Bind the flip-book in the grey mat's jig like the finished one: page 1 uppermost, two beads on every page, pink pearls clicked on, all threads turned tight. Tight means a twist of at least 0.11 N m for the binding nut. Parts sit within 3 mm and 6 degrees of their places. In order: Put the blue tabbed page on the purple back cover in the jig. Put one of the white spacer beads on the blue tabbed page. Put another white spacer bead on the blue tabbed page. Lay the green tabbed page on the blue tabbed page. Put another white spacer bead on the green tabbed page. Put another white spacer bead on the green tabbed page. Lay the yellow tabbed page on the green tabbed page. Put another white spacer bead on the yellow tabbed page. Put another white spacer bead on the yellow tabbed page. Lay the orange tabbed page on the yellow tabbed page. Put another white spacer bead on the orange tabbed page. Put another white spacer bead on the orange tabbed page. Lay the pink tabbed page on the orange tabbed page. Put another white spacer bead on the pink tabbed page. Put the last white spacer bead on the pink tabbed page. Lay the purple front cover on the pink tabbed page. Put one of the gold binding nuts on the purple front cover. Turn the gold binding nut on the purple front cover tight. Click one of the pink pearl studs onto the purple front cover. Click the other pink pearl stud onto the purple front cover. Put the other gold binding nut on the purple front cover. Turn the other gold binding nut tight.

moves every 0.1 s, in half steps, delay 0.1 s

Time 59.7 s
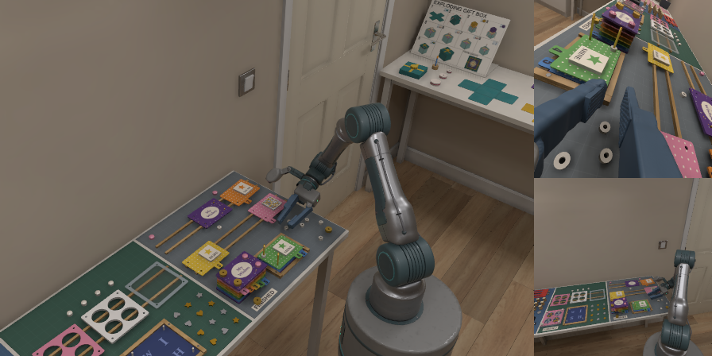C538 R526829610441543432421488560023e584723604

hold
hold
R501496497500500500500
R501498497500500500496
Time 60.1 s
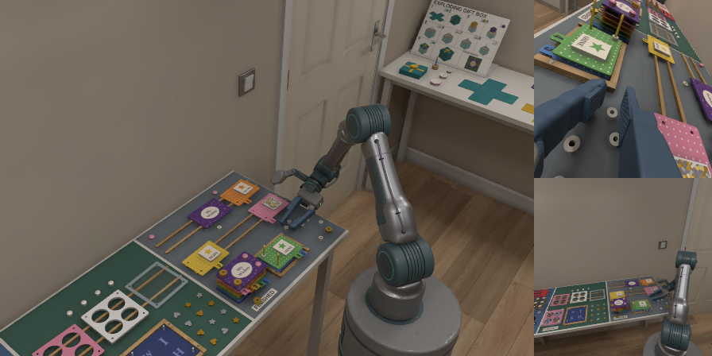C538 R527831611440543433422488561023e584724605

R499502498
R497508499500500500495
R497514499
R499516498
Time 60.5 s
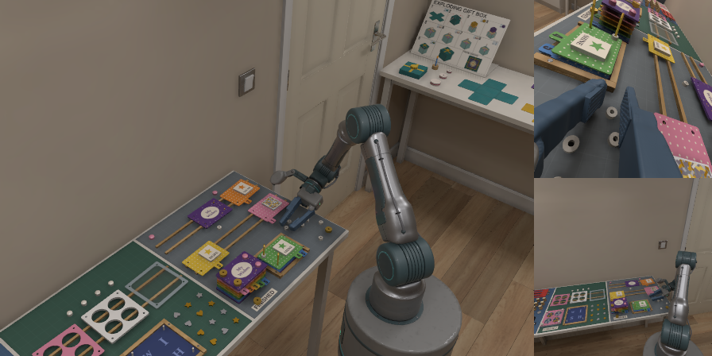C538 R527833611440543433422488561023e584725606

R501510497
hold
R501500497
R501500497502500499492
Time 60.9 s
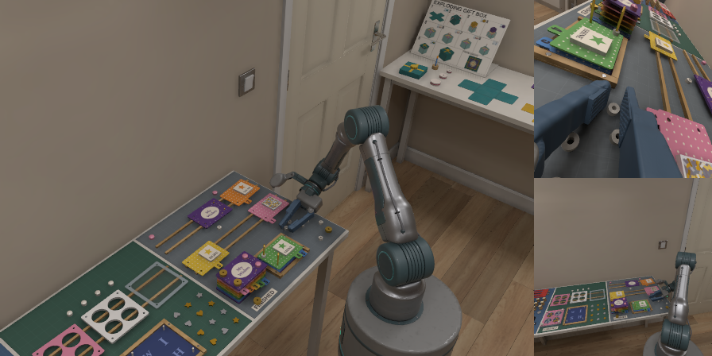C538 R527835611440543433422488561018e583726607

hold
hold
hold
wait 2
R502486499
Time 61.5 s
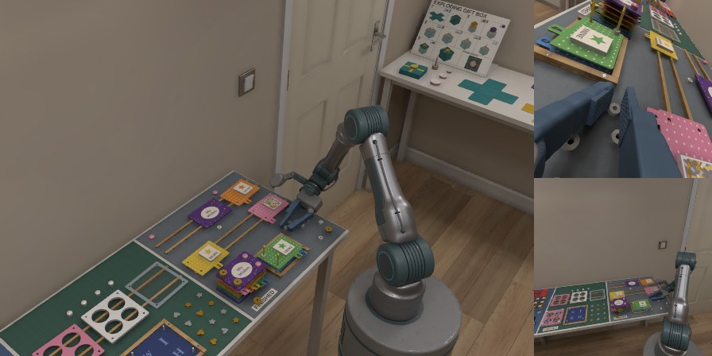C538 R527835611440544433422488561014e583726607

R500470496
R501454481501496502500
R501446461501492502500
R501444436500486500500
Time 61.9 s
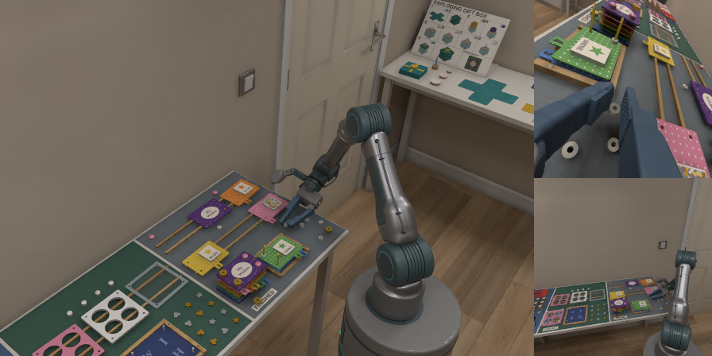C538 R527827608442544432421487560014e584720602

R502446417500482500500
R499452404498480501500
R500456402498480501500
R498464402498480501500
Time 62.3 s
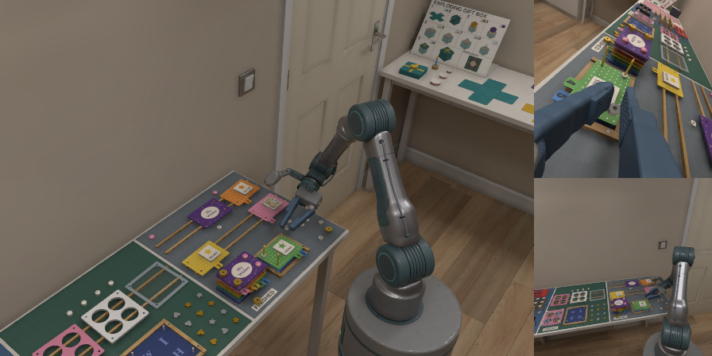C538 R527818590451544425414487549014e583711590

R497472408500482500500
R495486425500488500500
R495494446500494500500
R497498470498498501500
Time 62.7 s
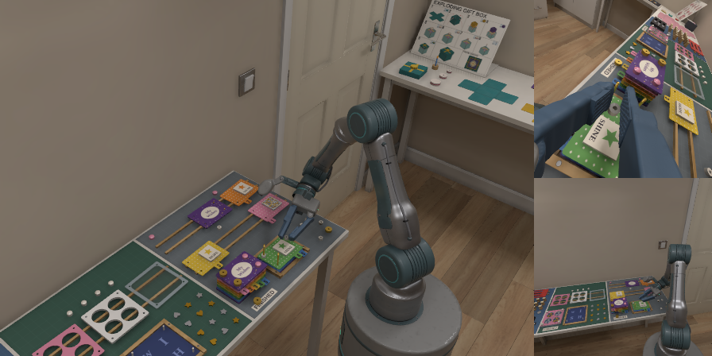C538 R525814574458544421410487541014e581707581

hold
hold
R502498499
R500498496
R491498480
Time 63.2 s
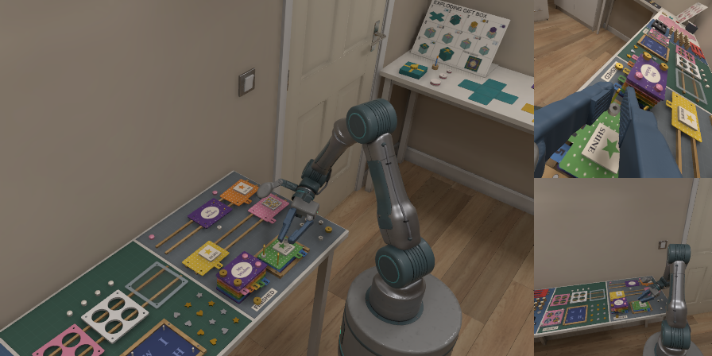C538 R525814573458543420410487541014e581707581

R482500464501500502500
R477500455
R478502457502500503500
R484500468
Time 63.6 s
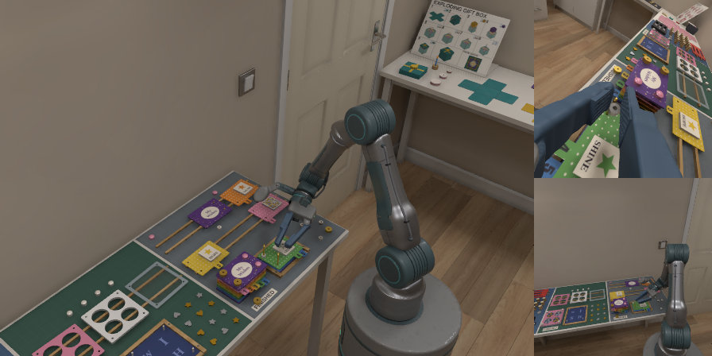C538 R521815566458543420410487541014e578706577

R491502480
R497502490
R500504496
R501504497
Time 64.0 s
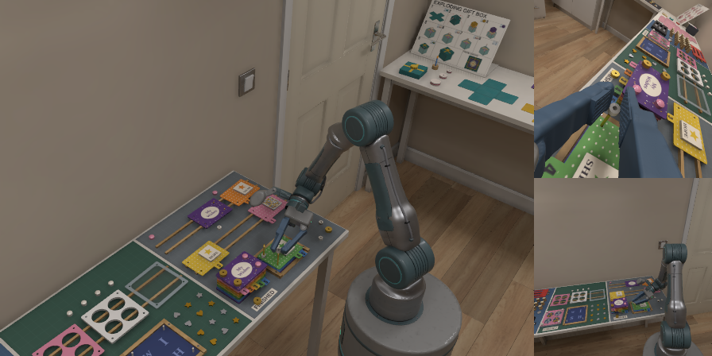C538 R520816563457543421410485540014e577706576

R502504499
hold
hold
hold
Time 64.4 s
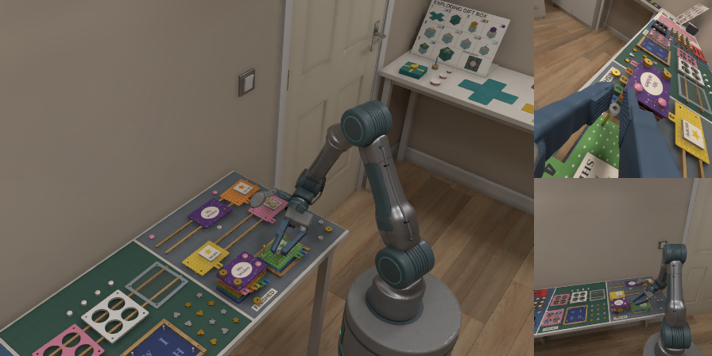C538 R520817563457543421410485541014e577706577

R501512497
R501528497
R501540497
R502542499500500500500
R502540499
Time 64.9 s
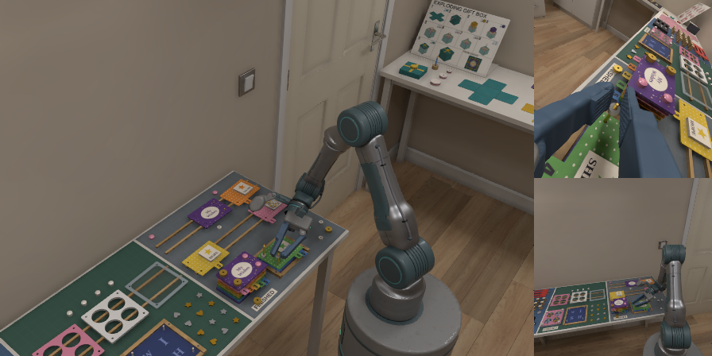C538 R520823563457543420410485540014e573711582

R501532497
R501520497
R501508497500500500510
R500502500500500500506
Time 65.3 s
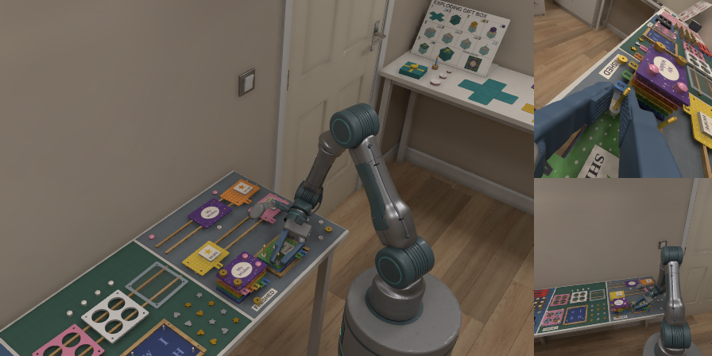C538 R520829563457543420410485540014e570714585

hold
R499498498
hold
hold
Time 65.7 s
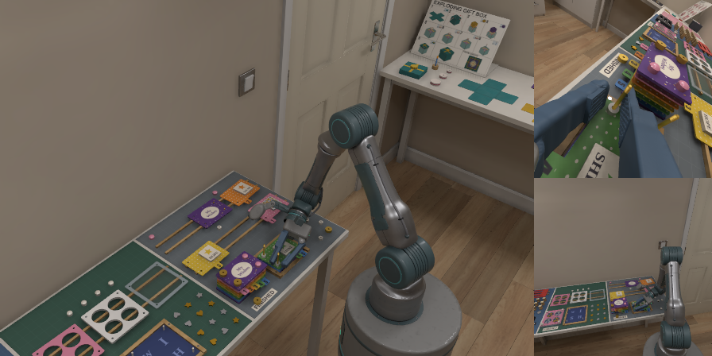C538 R519829563457543420410486540020e570714585

hold
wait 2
R506480510
R508460523
R504440532
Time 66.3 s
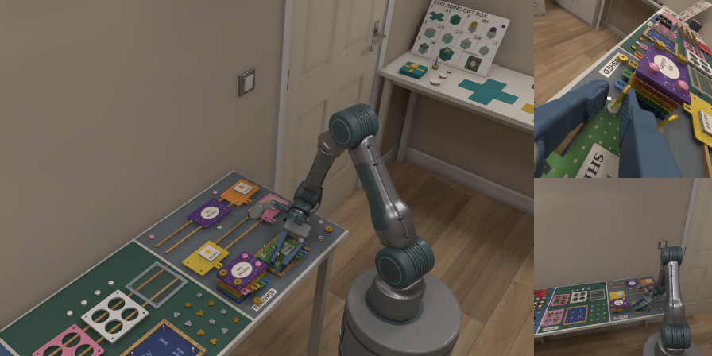C538 R520827565457543420410486541020e573712584

R495430532503498501503
R485418538507494501500
R474410540514488504509
R455414539526476506500
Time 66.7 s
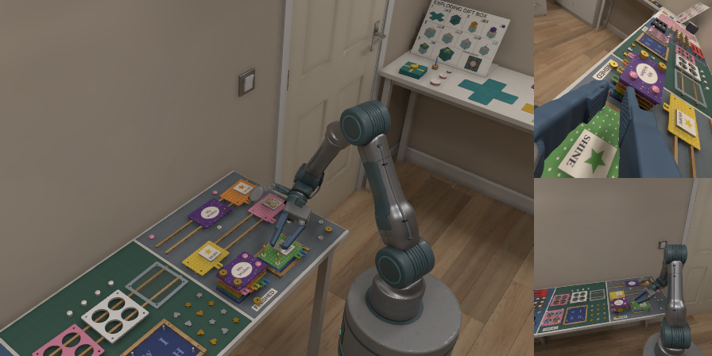C538 R518812573459546421409484537026e579706577

R439428534539464508507
R420456522547456510500
R410486511550454511507
R408512499551454513500
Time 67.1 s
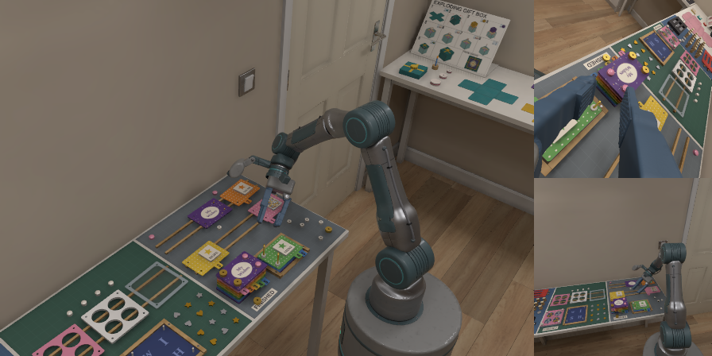C538 R504800579477565428404472506040e573704570

R413528491552454512508
R419540486552454512500
R421550485552454512507
R421558482552454512500
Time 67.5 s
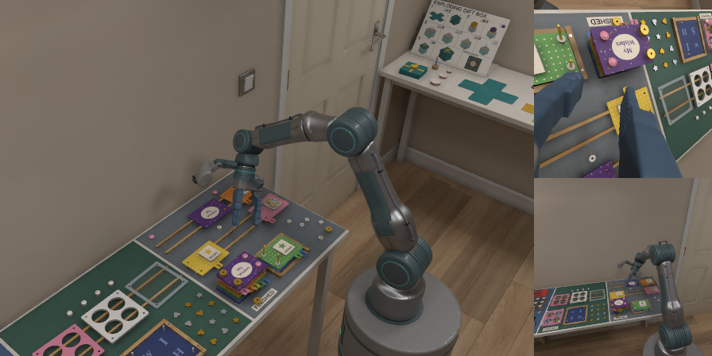C538 R486807578492587451412471463055e562708563

R420564480552454512506
R424570478550456511500
R432574476543462511500
R450566480530474508500
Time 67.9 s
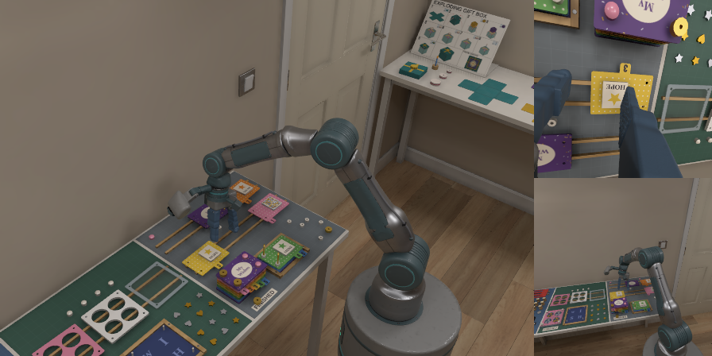C538 R468822573496599485434487426064e550713555

R468552488517486506500
R488530495
R499510498
hold
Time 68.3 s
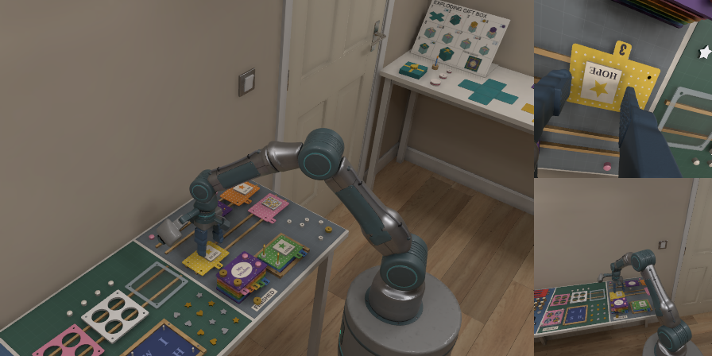C538 R464830572495600493439491421064e546716553

hold
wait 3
R503498501
hold
hold
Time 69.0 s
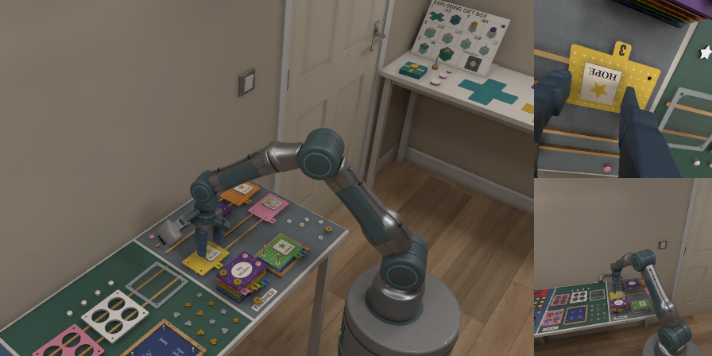C538 R464830572494600493439491421064e546716553

hold
R505512504500500500495
R508526507500500500493
R507530505
R504522503
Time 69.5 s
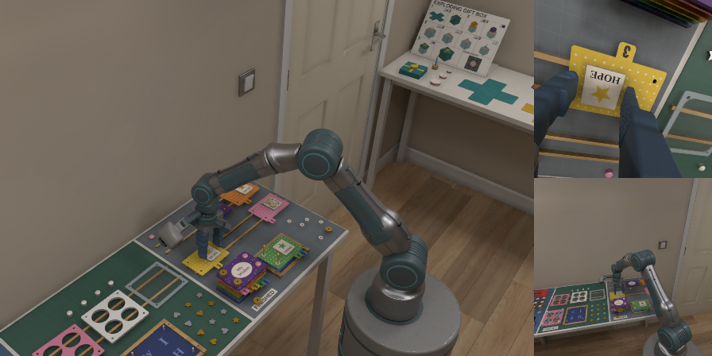C538 R465834573494600493439491422057e545717554

R503514501
R504508503
hold
R503500501500502500489
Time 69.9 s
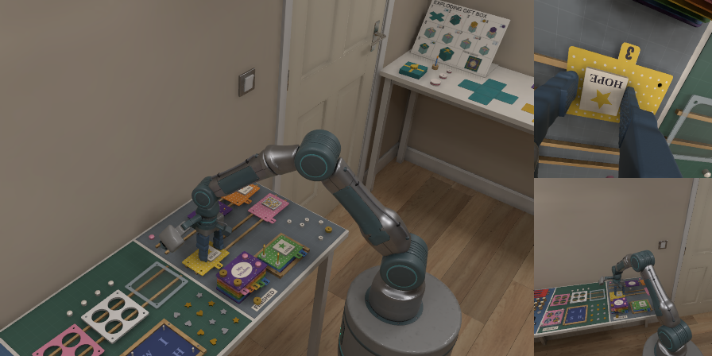C538 R465836573495600493439491421057e544718554

hold
hold
hold
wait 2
R502488499
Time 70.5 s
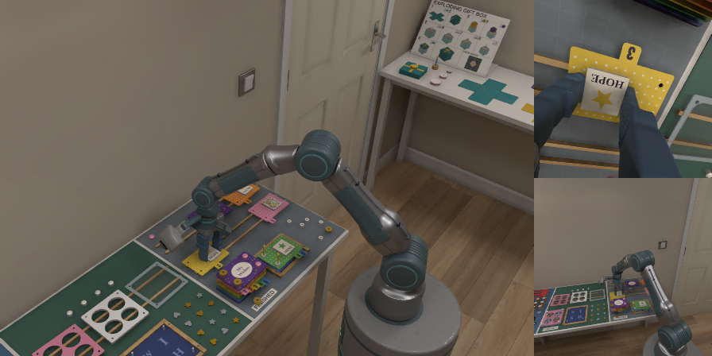C538 R465836573495600493438491422049e544718554

R503472498
R509446500
R518430504
R538418511
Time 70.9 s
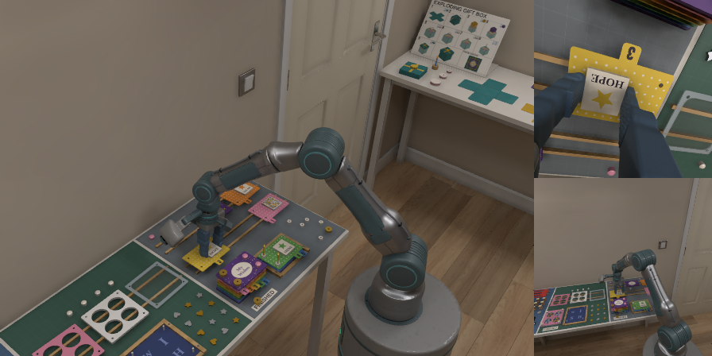C538 R467827573494600493438491422049e549714553

R560418517
R580428520
R591442523
R600458527
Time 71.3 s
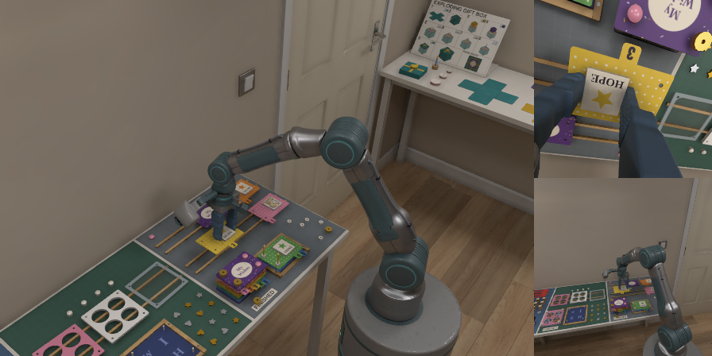C538 R481813577493600493438490422049e564703552

R604470527
R608482525
R609490524501502497500
R610498525
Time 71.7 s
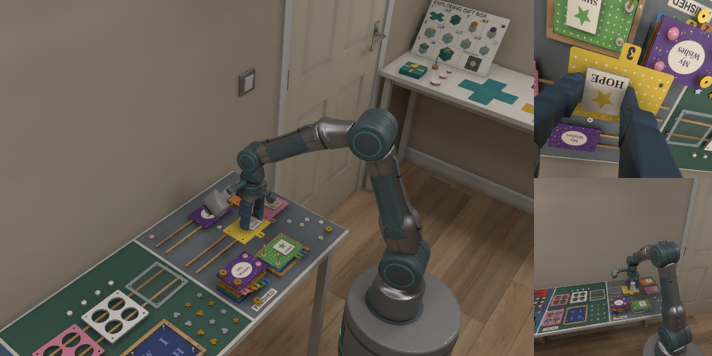C538 R505809583494600493438490423049e580696550

R609508524
R604520518
R592530513
R568536503
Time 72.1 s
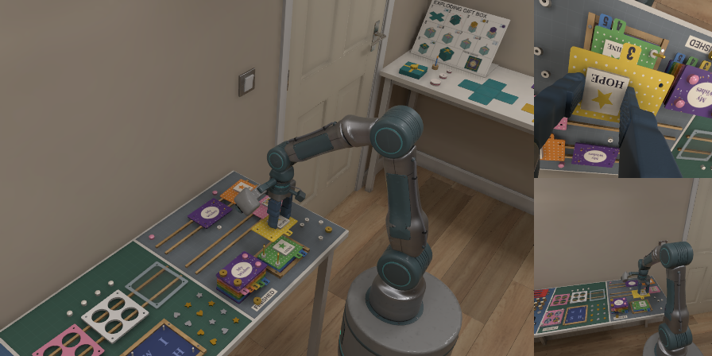C538 R523812587494600492437490423049e592693547

R545536498
R520522495
hold
hold
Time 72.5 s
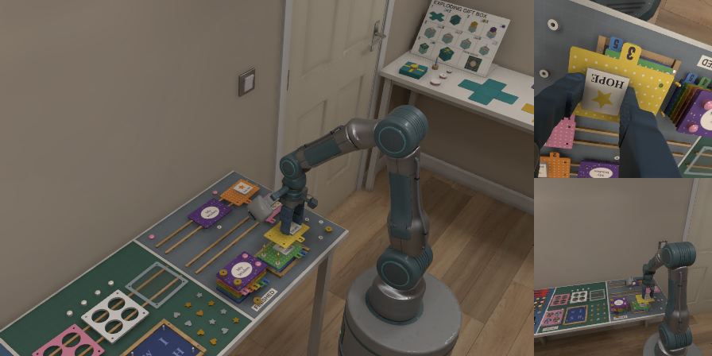C538 R529818587494600493437491423049e592693548

hold
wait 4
R494498485
R485500474
R481500467
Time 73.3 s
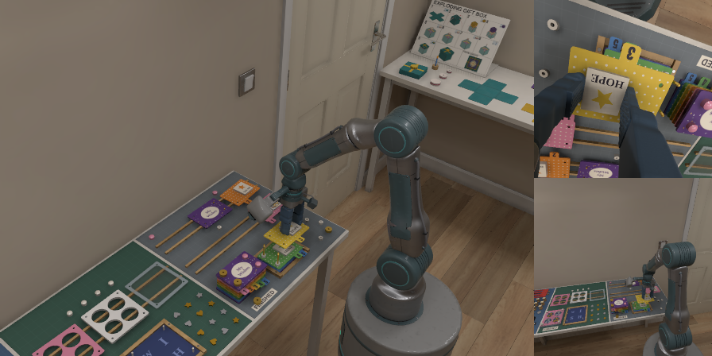C538 R528817585495600493437491423049e592693547

R482502469
R487502477
R495502487
R499502494
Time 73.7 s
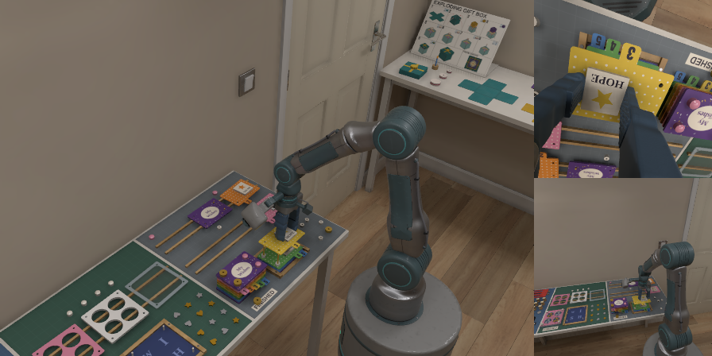C538 R525818580495600493437491423049e591693546

R501504497
R502504499
R502504499
hold
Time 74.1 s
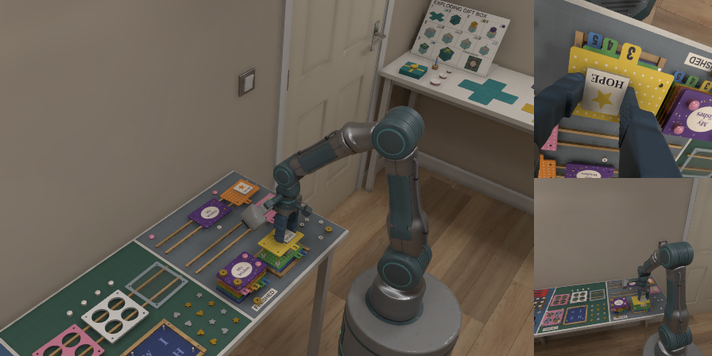C538 R524819579494600493437491423049e590693547

hold
hold
R502502499
R502508499
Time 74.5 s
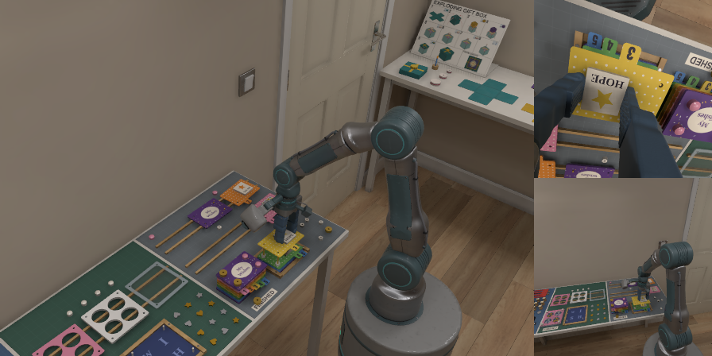C538 R524820579494600493437491423049e590693547

R502508499
R500506500
R500504500
R502504499
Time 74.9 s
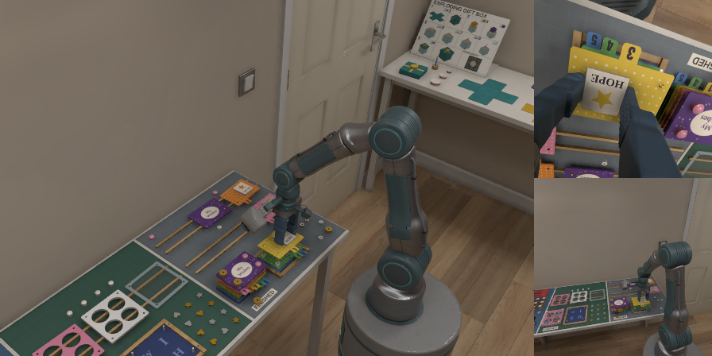C538 R524822579495600492437491423049e589694547

R502502499503500501500
hold
hold
R502498499
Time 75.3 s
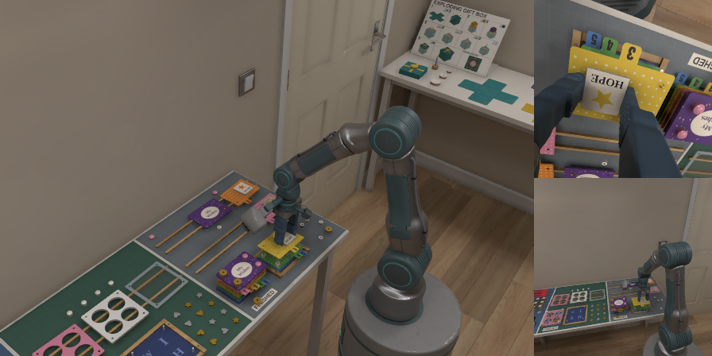C538 R524822579494600493437491423049e589694547

R503494498
R503496498
R502500499
R502504499
